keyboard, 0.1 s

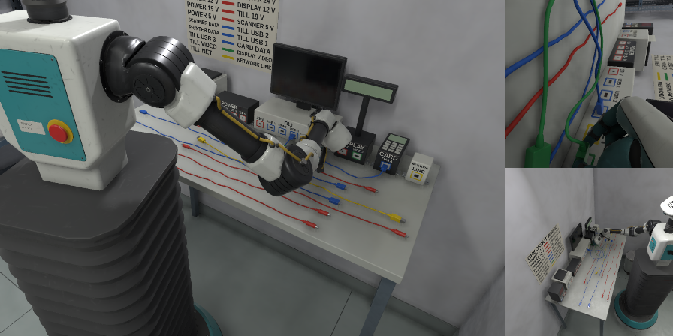R 244 657 1047, 39 66 65, -86 0 52, 8, tips 16 31 124, 15 63 125, 6 44 64, -10 43 56, -22 42 51. Base. Camera 695, 2 59 81, 100 -3 0

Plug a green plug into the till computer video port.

> x8
